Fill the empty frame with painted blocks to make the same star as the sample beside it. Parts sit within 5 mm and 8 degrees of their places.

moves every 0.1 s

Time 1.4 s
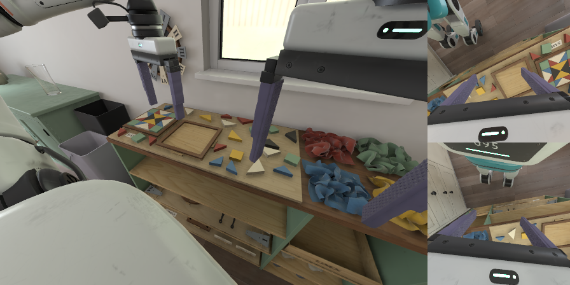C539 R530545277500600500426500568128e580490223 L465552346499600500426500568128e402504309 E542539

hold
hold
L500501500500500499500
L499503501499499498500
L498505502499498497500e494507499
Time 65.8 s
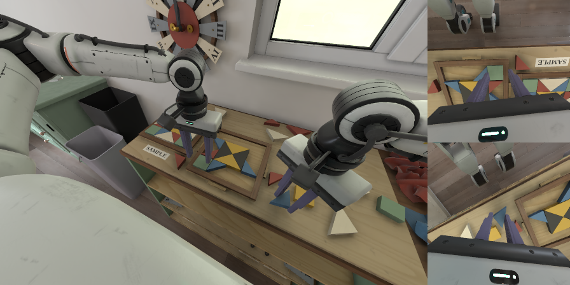C546 R545595284500600500455500589033e610533245 L487596319500600500405500531044e412522320 E527546

R492497531500503500500 L475499506500471500500
R490499540500504499500 L474500507500469500500e476504487
R488500544501504499500 L476501506500471501500e479502488
R488500545501504500500 L479501505500476501500
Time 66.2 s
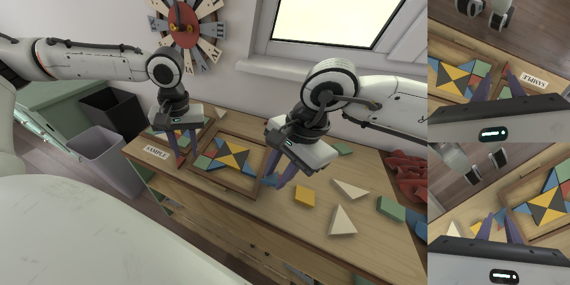C547 R541594299500600499459501591033e600532254 L477596322500600500401500488044e402524314 E527546

R488500545501504500500 L485501503500483500500
R488501546501504500500 L491501502500489500500
R488501547502503500500
R489501546502503500500 L499500501500499500500
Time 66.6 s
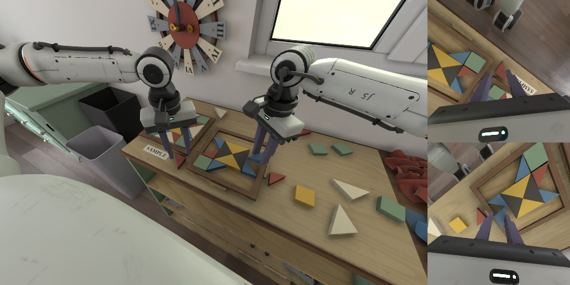C547 R536594319500600499465501594033e586532264 L472596323500600500405500470044e398525312 E527546

R490503541501504500500
R491504535501503500500 L500500500
R493504526502502500500
R496503516
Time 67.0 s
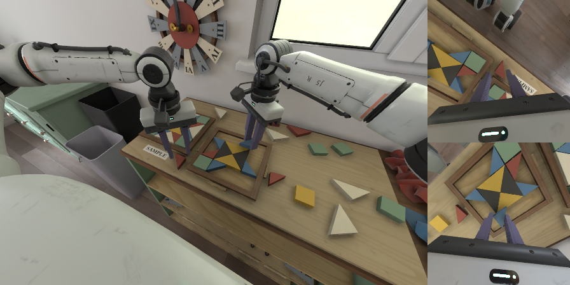C547 R532595334500600499469501595033e570533270 L472596323500600500405500470044e398525312 E527546

R499502508
hold
hold
hold
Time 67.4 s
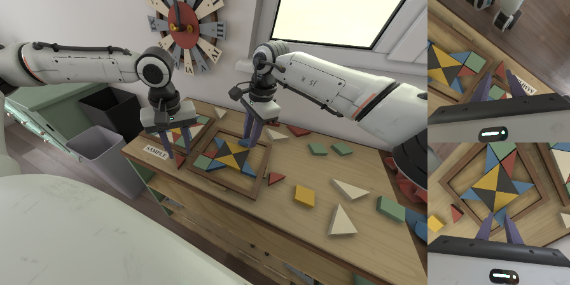C546 R532596336500600500469500595033e568533270 L472596323500600500405500470044e398525312 E527546

R500502500500501500500 L499504500
R501504501 L499509500
R501506500 L499511500
R500505499 L499510500
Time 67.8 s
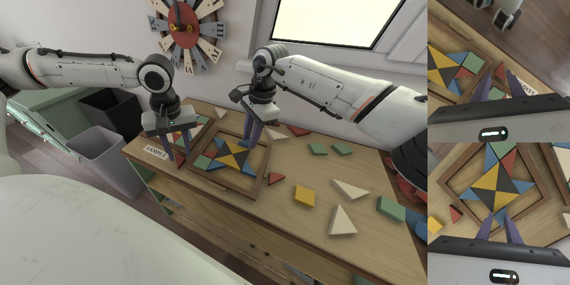C547 R532598336500600500470500595033e569534270 L472600323500600500405500470044e398527312 E527546

R499504499 L499509500
R499503499 L500508500
R500505500 L500507499
R500506500500500500510 L500504500500500500484
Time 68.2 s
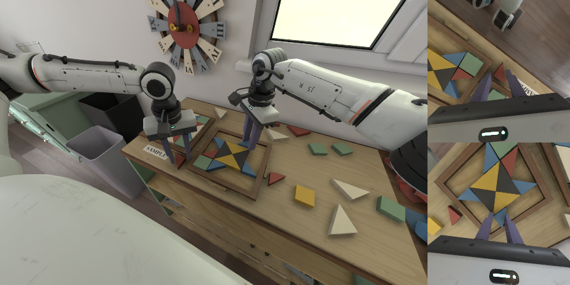C546 R532600336500600500470500595033e569535270 L471603322500600500405500470044e398528312 E527546

R500504500500500500508 L500502500
hold
L500500500
L500499500
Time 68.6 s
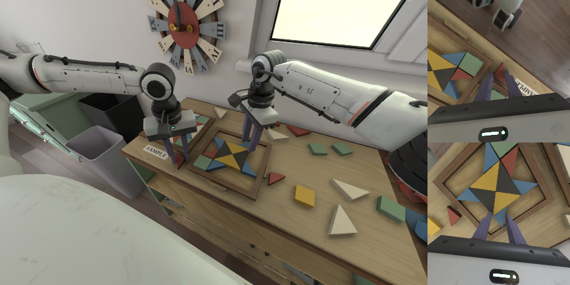C546 R532600336500600500470500595041e569535270 L471603323500600500405500470033e398528312 E527546

R500496500 L500494500
R502492500500501500500 L500488500
R508488500500504501500 L501483500
R516486500499508502522 L504480499
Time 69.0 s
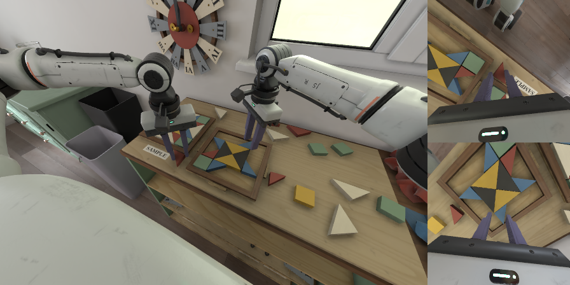C546 R535597336499600500474500597041e570534270 L472598323500600500405500470033e398527312 E527546

R527489500499514503500 L512485496e511488505
R537494500499520504500 L521492493
R545498500500523505500 L533496490
R548500500500525505500 L541499487
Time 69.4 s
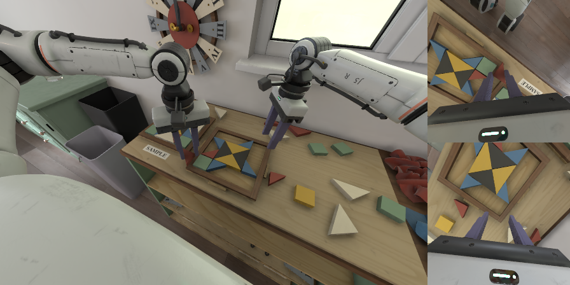C547 R551594336493600501504500600063e581533266 L483594319499600500405499470033e406521316 E527546

R549500500500526505500 L545500485
R549500500501526505500 L547500484e548487515
R550500500502526505500 L547501484e549489512
R550500500502526505500 L546501485e548492508
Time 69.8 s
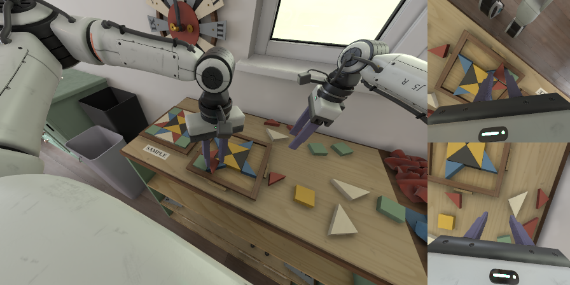C546 R573594335486599507543500590063e595535259 L503594312499600500405499470033e427516323 E527546

R549500500502526505500 L542503487e544495505
R549500500503526504500 L536504488
R549500500504526504500 L525503491
R549500500504526503500 L515503495
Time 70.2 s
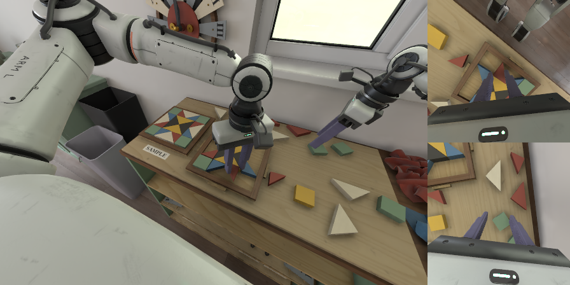C546 R594594335484597517575500567063e605536250 L516596307499600500405499470033e444515324 E527546

R549501501504526503500 L507502498
R548502501504525502500
R544503500504523502500
R538504500504520501500
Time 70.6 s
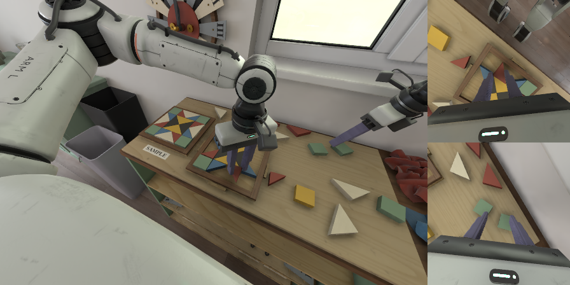C546 R614595335489595528594500535063e612538243 L518596307500600500405500470033e446515324 E527546

R527504500503514501500
R516503500502508500500
R507502500501504500500
hold
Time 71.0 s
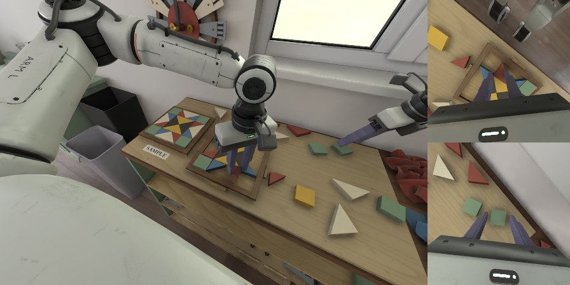C546 R621596335492594532597500525063e614539240 L517596307500600500405500470033e446515324 E527546

R500500500
hold
R500500500
R499504501 L500501501
R499508502 L500503502
R500511502 L500505502
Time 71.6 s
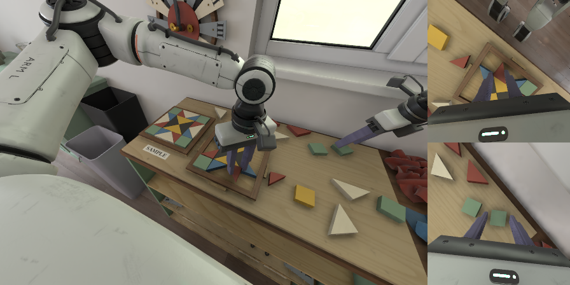C546 R621598336492595532597500525063e614539240 L517597308500600500405500470033e446515324 E527546

R500510501 L500505501
R499509501 L500504501
R499508500 L500503501
R500506500 L500505501
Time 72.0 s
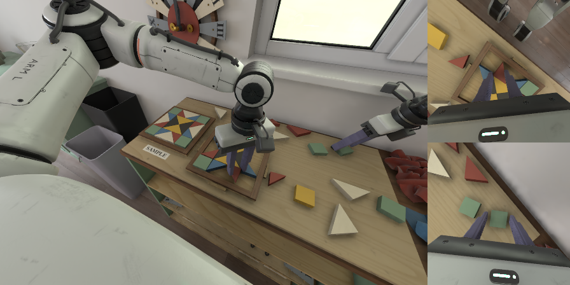C547 R620602336492595532597500525063e614541240 L518599308500600500405500470033e446516325 E527546

R501504500 L500506501
L500504500
hold
hold
R500500500500499500480 L500500500500500500510
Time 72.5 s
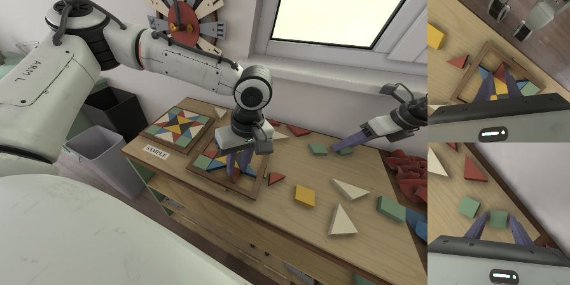C546 R621603336492595532597500525063e614542240 L517600308500600500405500470033e446517325 E527546

L500500500500500500508
hold
hold
hold
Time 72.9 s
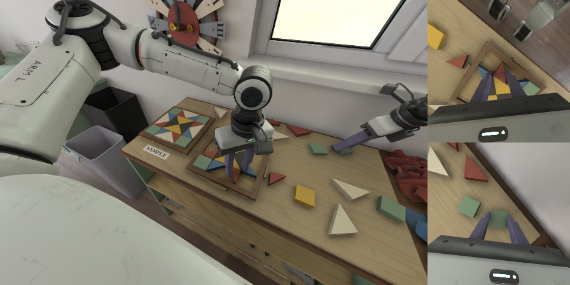C546 R621603336491595531597500526048e614542241 L517600308500600500405500470042e446517325 E527546

hold
R500499500
R500494500 L500496500
R500488500 L500491502
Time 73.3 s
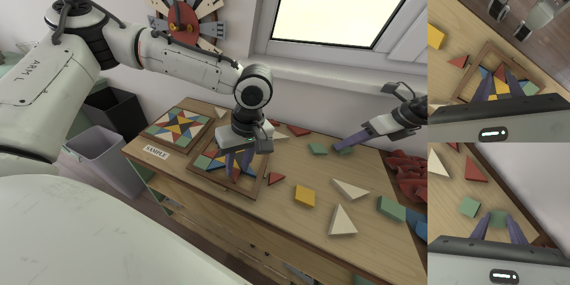C547 R621601336491595532597500526048e614541241 L517599308500600500405500470041e446517325 E527546

R498482499500501500500 L499487509501500500500
R496480498 L498486518502500501522
R488484496500503500500 L498489531504501502500
R477492492500505500500 L497493542506501502500e498496499
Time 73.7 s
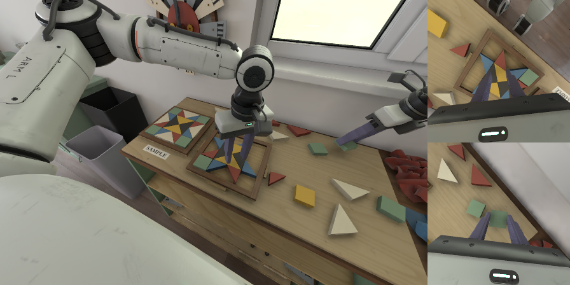C546 R617594334493594532598500522048e615538239 L517594318498600505404500471049e445515324 E527546

R465497487500508500500 L496497549507501502500e499497499
R456499483499509500500e508492486 L495499554508501502500
R451500481499510500500e505493491 L496500555508501503500
R449500481499511501500e503496494 L496501556508500503500
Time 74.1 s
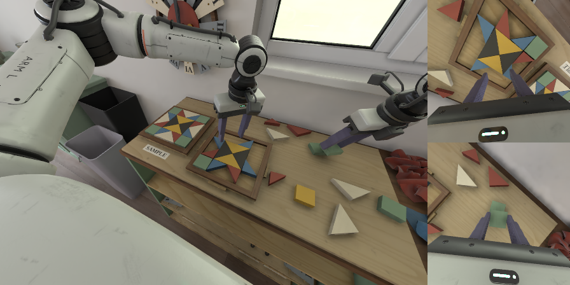C547 R597593327498594533600499508048e618535233 L515593342495599515404499472063e445515324 E527546

R449500480500511501500e500496500 L496500555509501502500
R448501481500511501500e496493506 L496500555509501502500
R448501481499512501500e493495511 L496500556509501502500
R449500481499512501500e490495515 L496501556508501502500
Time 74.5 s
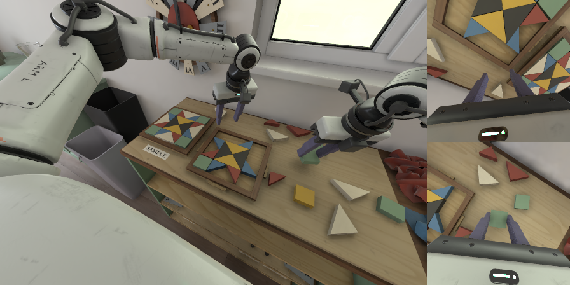C546 R575594319503594533600500490048e617534235 L513594366492596527404499473063e448517325 E527546

R449500481499511501500 L496501556508501502500
R449500481499511500500 L497501555509501502500
R449500481500512500500 L497504549508501502500
R449500481500512500500 L497506542507501501500
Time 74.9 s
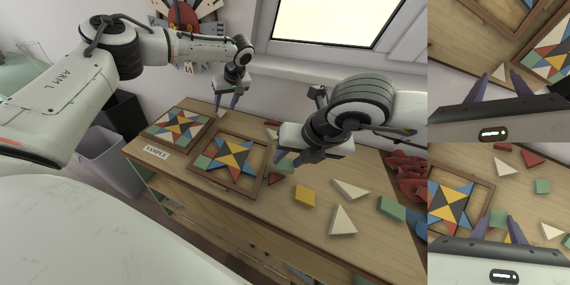C547 R552594311509594532596500474048e609531245 L512595388489592537404499474063e454522325 E527546

R449500481500511501500 L498505530506501501500
R450501481500511501500 L500504518
R454503482500510500500 L501502509502500500500
R461503485499509500500 Le502497499
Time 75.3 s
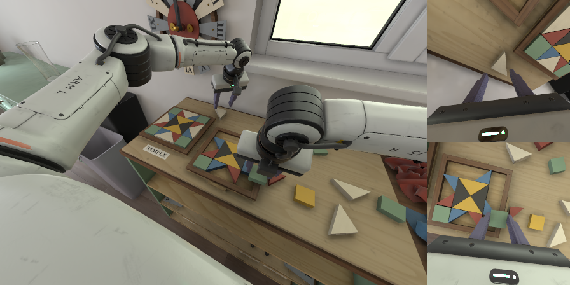C547 R531594303514594530591499459048e595529258 L511596396488591540403499474063e458525326 E527546

R472503490499506501500
R483503494500504501500
R493502497
hold
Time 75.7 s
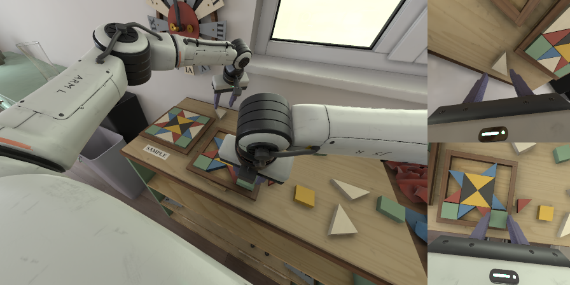C547 R525596301515595529589500454048e588529262 L511596395489591541403500474063e458525325 E527546

R500500500
hold
L500501500
R500502501 L499504500
R500505502500499500500 L498508499
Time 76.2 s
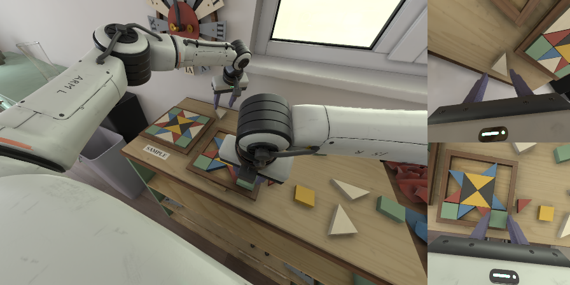C546 R525596301515595529589500454048e588529263 L511597395489591541403500474063e458525326 E527546

R500506502 L498511499
R500505501 L499511499
R500504502 L500509500
R500503504 L500507500
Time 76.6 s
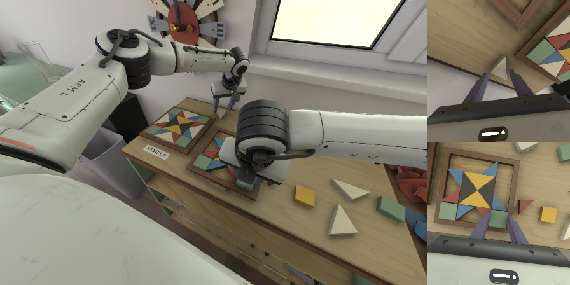C546 R525598302515595529589500455048e588530263 L511601395489591541403500474063e457527326 E527546

R500503503 L500506500
R500504501 L500504500
L500502500
hold
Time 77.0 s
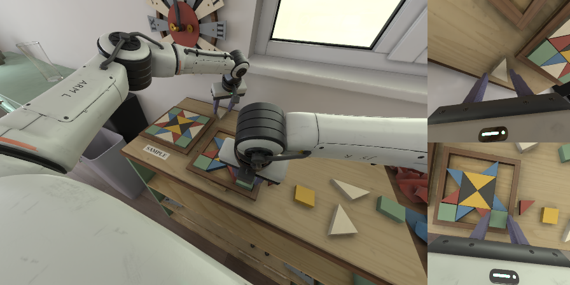C546 R525600303515595529589500455048e588531263 L511603395489591541403500474063e457528326 E527546

R500500500500500500510 L500500500500500500480
R500500500500500500508
hold
hold
hold
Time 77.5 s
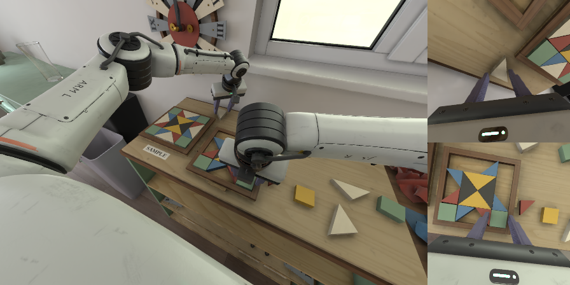C546 R525600303515595529589500455056e588531263 L511603395489591541403500474048e458528326 E527546

hold
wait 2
R500499500 L500499500500500500495
R500496500 L500494500
R502493499 L500488500
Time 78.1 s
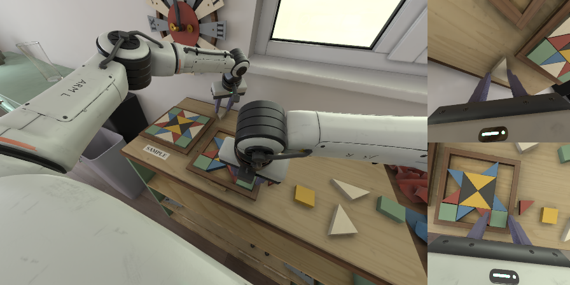C547 R525598303515595529589500455056e588531263 L511601395489591541403500474048e457527326 E527546

R507490496499501500500 L500482498
R513488492498502501507 L499480496500501500500
R523491487496503502500 L498484488500504500500
R532495482495504503500 L496491478500508500500e476484499
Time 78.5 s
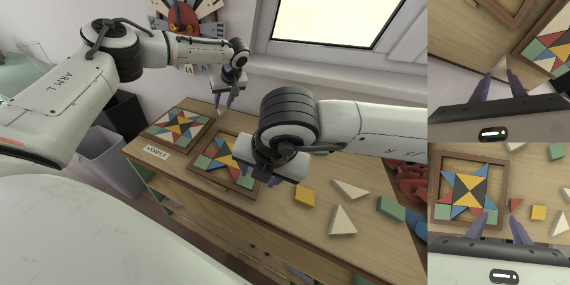C547 R533594298513596525588500452063e593529259 L510594391491590542402500478048e454523326 E527546

R538498479494505503500 L494496467500512500500
R541500477494506503500e536501469 L492499458499515500500
R542500476494506503500 L492500454499517500500
R543500476494506503500 L491500452499517500500
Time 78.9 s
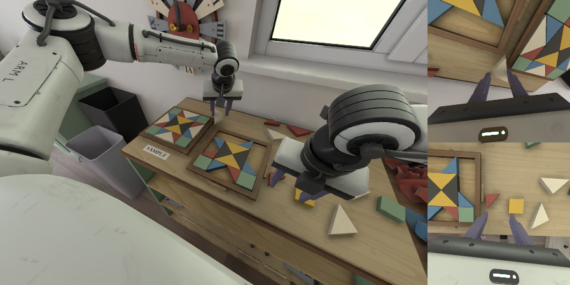C546 R551594288510598516583501445063e609530245 L507594373501590543400500502048e438517325 E527546

R542501477493506504500 L491501451499517500500
R542500477493506504500 L492501451499518501500e469496492
R542500476494506503500 L492501451499518501500e471495491
R541501476495506503500 L491501452499517501500
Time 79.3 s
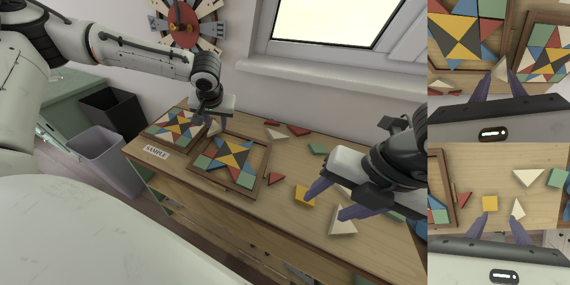C546 R569594278505600506578500437063e621533227 L503593352512590541404500528048e423515321 E527546

R538503479495505504500 L492503457499516501500
R533505483495504503500 L493505463499514500500
R523505488496504502500 L495505474499510500500
R513503492 L497503484500505500500
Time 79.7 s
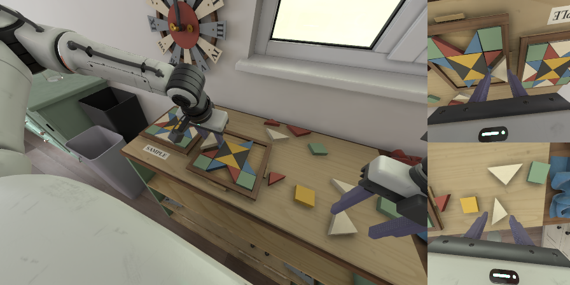C546 R581596271500600500574500433063e626536212 L500595338519590538410500545048e414517319 E527546

R506502497499501500500 L499502493500502500500
R502501499 L500501498
hold
R500500500
hold
R500504501 L499500500
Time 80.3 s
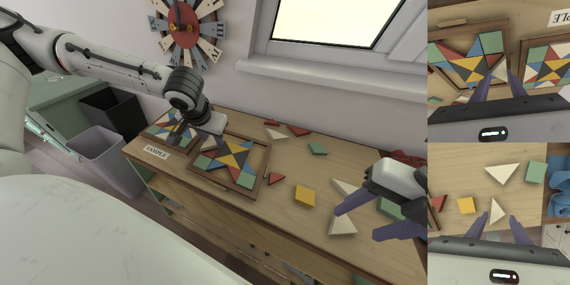C546 R582596270500600500574500432063e627536210 L500595337519590538411500545048e414518319 E527546

R500507502 L497500499
R500508502 L498501499
R500508501 L499503500
R500509501 L500505500
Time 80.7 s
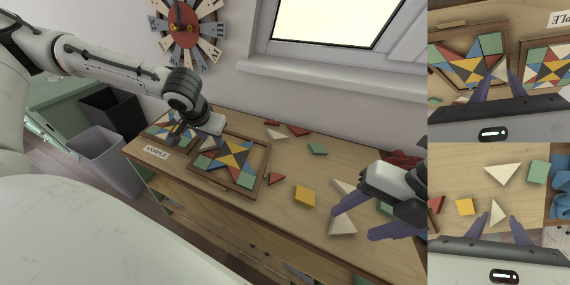C546 R582599271500600500574500432063e627538211 L499596337519590538411500545048e413518319 E527546

R500509500 L501505499
R500507500 L503504498
R501505500 L504504498e507497502
R501504500 L503504499
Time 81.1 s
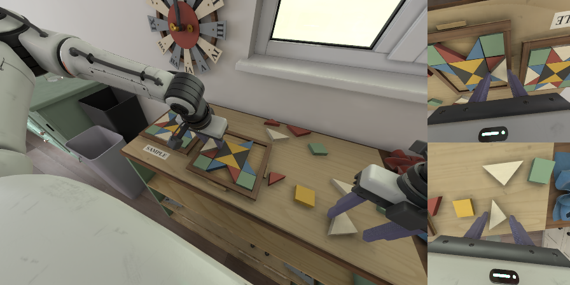C546 R582603271500600500574500432063e627539211 L500598336519590538411500545048e415518319 E527546

R500503500500500500480 L501503500500500500510
L500502500500500500508
hold
hold
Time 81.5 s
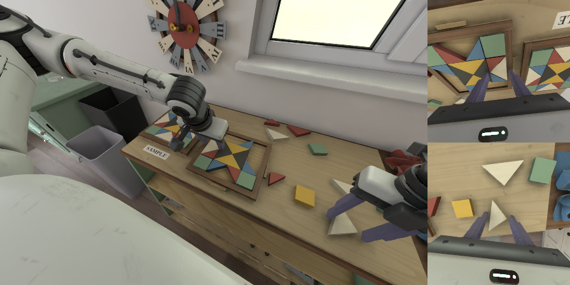C547 R582604271500600500574500432057e627539211 L500599336519590538411500545058e416518320 E527546

hold
hold
R500499500 L500499500
R500494500 L500496500
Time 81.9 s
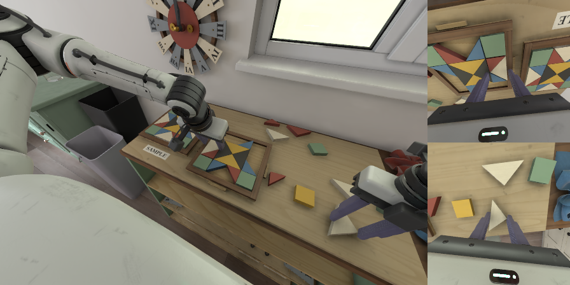C547 R582603271500600500574500432048e627539211 L500599336519590538411500545056e415518320 E527546

R500488500 L498493500499501501500
R499482501500499500500 L491490500497504502500
R496480502500497500500e498488505 L482489501495509503485
R488485506500492500500 L468491502492515505500
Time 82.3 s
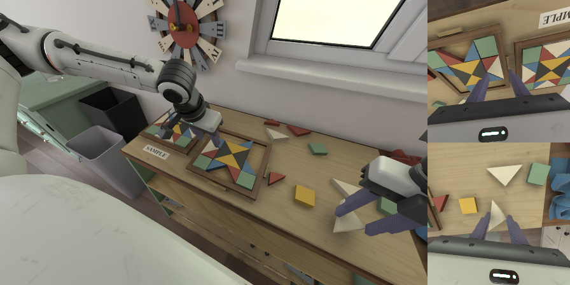C546 R581595272500600500576500435048e626535211 L495594336519593531416499554056e410518317 E527546

R479491510500486500500 L456495501489520508500
R469496515500478500500 L449496501488525511500e466510480
R461499519500472500500 L446495501488527513500
R456501522500470500500 L449489501490525513500
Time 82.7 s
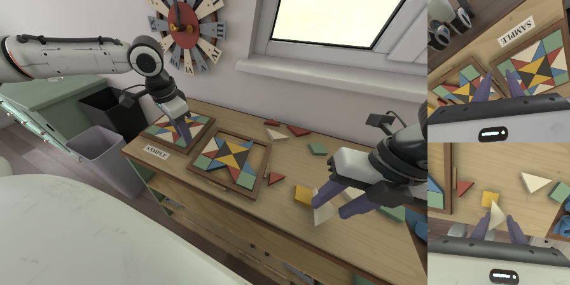C546 R567594279500600499594499465048e622534225 L473592337512599508441500581041e395523309 E527546

R455501523500469500500 L456484501492521513500
R455500522501468501500 L469484501495515510500
R454500522501468501500 L481487501497510507500
R454500522501468501500 L490493500
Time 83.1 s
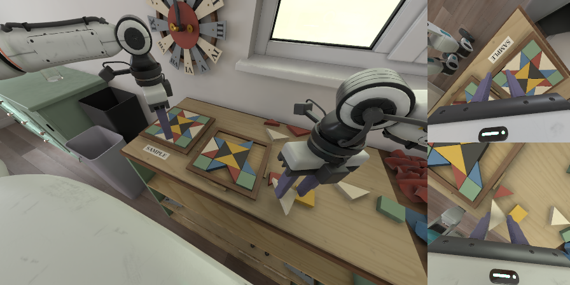C546 R546594289500600499599500513048e610534245 L461586337501600500458500591041e392524306 E527546

R454500523500468501500 L497498500
R455500523500468501500
R455500522501468500500
R455500522501468500500
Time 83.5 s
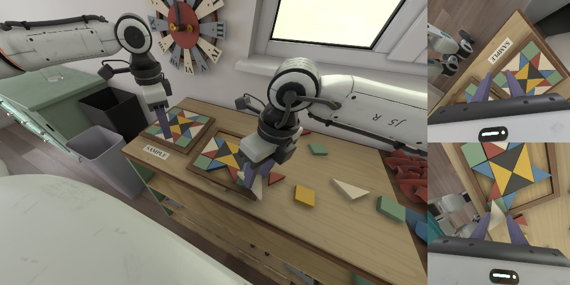C547 R527594299501600499581500558048e593534260 L461585337500600500458500591041e392523306 E527546

R455501522501468501500
R459502521501471501500
R465503518501476501500
R476504512501483501500
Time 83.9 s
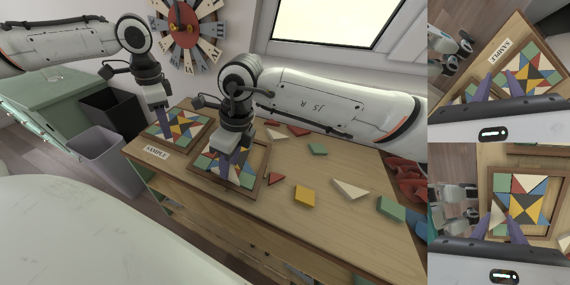C547 R510595307500600499552500586048e576534268 L461586337500600500458500591041e392523306 E527546

R486503507501489500500
R494501504
R498500501
R500500500500500501500
